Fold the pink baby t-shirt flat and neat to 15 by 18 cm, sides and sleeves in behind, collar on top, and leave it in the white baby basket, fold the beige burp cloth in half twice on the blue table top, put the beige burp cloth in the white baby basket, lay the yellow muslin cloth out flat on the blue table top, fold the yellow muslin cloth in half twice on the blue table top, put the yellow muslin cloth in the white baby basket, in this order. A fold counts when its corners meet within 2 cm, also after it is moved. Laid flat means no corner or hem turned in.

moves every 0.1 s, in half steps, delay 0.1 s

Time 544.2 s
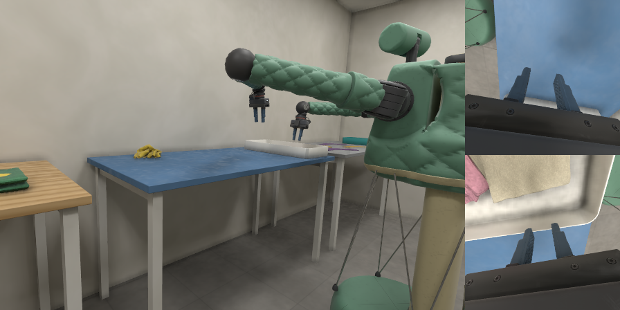C508 R603534678485598485575502433030e735477712 L535506622510599510430500571040e504453492

B503562501
B503564500
B504565500
B504566501
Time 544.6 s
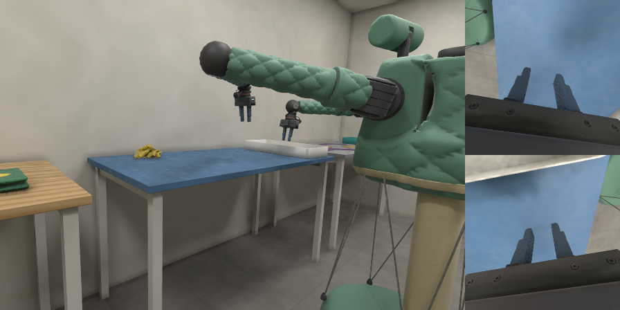C508 R579534657485598485575502434030e714477694 L511506600510599510430500571040e484453473

B504569501
B503568501
B503569501
B504570500
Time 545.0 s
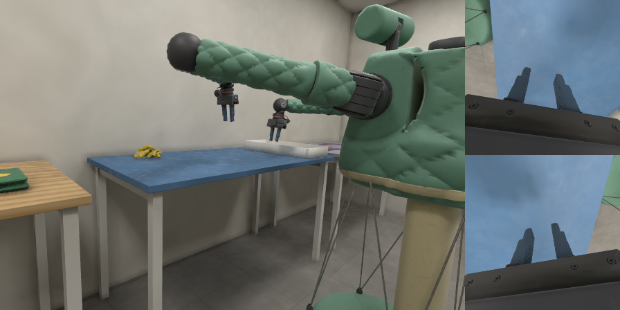C508 R556534637485598485575502434030e691477674 L488506580510599510429500571040e461453452

B504568500
B504567501
B504569501
B503566500
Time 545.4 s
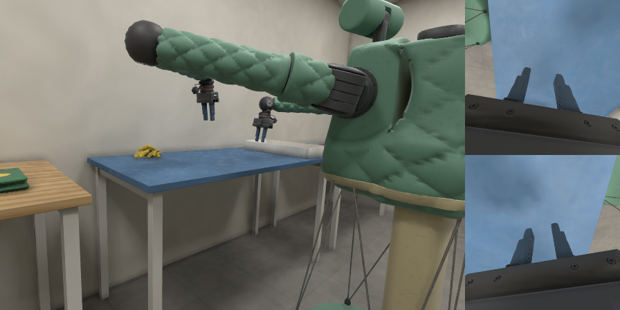C508 R536534619485598485575502434030e668477654 L468507562510599510429500571040e438453432

B503565501
B503563501
B503562500
B504559500
